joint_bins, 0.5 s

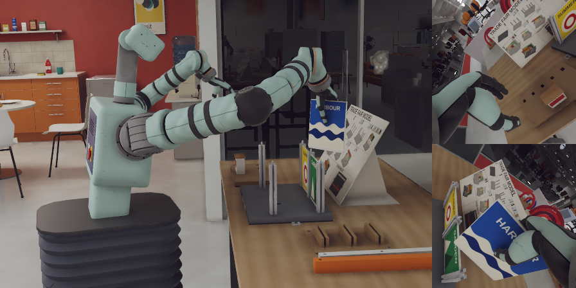R joints 100 69 -65 84 118 -84 39, 604 -222 1148, 0 0 -100, 90 43 0, 0, tips 12 32 103, 18 45 105, 3 45 105. L joints 46 84 0 108 119 -108 56, 479 370 1132, 1 0 -100, -98 20 -1, 44, tips 10 -11 104, 17 -68 106, 3 -68 105. Torso joints 225. Base. Camera -163 -1654 1413, 28 94 -20, 96 -29 -3

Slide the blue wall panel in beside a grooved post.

134 84 134 115 143 130 89 1 128 128 128 128 128 128 128 128 128 127 128 128 128 127 128 128 139 128 128 128 128 128 128 128 128 128 129 128 128 128
